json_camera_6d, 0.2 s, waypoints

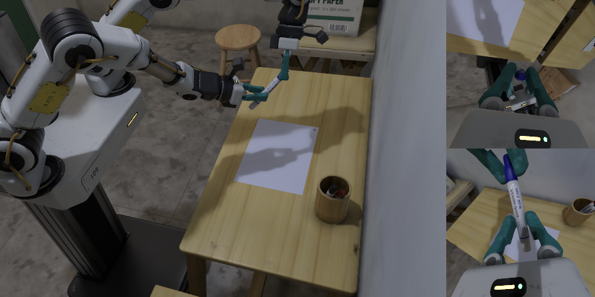R 99 -144 979, 93 7 36, 24 62 -75, 15. L 156 -191 955, -8 92 37, -15 36 -92, 14. Camera 1634, -9 -70 -71
{"right": {"position": [0.099, -0.144, 0.979], "rotation": [0.275, -0.779, -0.563, 0.238, 0.623, -0.746], "gripper": 0.015}, "left": {"position": [0.156, -0.191, 0.955], "rotation": [0.986, 0.127, -0.106, -0.145, 0.359, -0.922], "gripper": 0.014}}

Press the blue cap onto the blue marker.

{"right": {"position": [0.098, -0.143, 0.980], "rotation": [0.277, -0.778, -0.564, 0.236, 0.624, -0.745], "gripper": 0.000}, "left": {"position": [0.157, -0.193, 0.955], "rotation": [0.986, 0.126, -0.105, -0.145, 0.361, -0.921], "gripper": 0.000}}
